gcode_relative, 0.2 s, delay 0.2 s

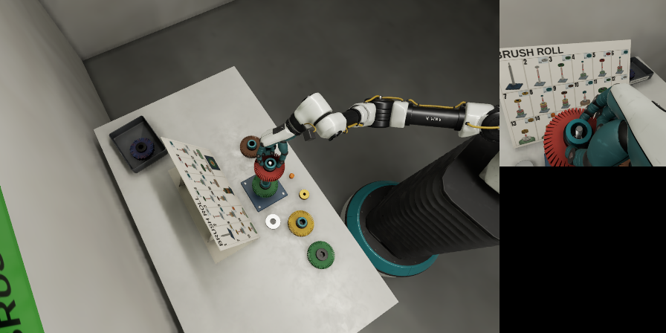R 568 -573 274, 37 33 -87, 68 -74 0, 23, tips 17 21 124, 15 73 125, 6 45 63, -10 43 56, -22 42 51. Base. Camera 870 -367 1145, -26 -26 -93, -74 67 2

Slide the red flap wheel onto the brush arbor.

G91 G1 X-0.1 Y-0.1 Z-37.5 A0.0 B0.0 C0.0 S8.5
